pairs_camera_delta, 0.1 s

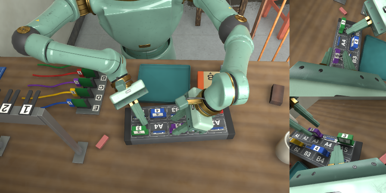R -4 78 749, 48 87 8, -85 48 -20, 0. L 93 83 693, -49 48 73, -2 -84 54, 34. Camera 724, -11 -54 -83

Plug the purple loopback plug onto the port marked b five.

R: position x=+2 y=+9 z=+13 rotation rx=+0.5 ry=-0.4 rz=+0.2 grip=+1 | L: position x=+3 y=+10 z=+15 rotation rx=+0.4 ry=+0.0 rz=+0.0 grip=-6
